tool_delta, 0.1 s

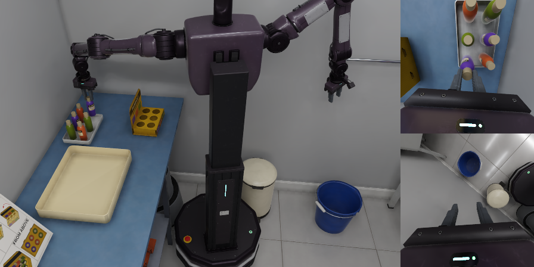R 665 1066 1478, 20 97 17, -79 26 -56, 44. L -606 1140 1584, -1 100 0, -98 -1 21, 22. Base. Camera 2109, 0 66 75, 100 1 0

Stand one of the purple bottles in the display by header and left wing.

R501500500 L514476460500500494488 B500500500
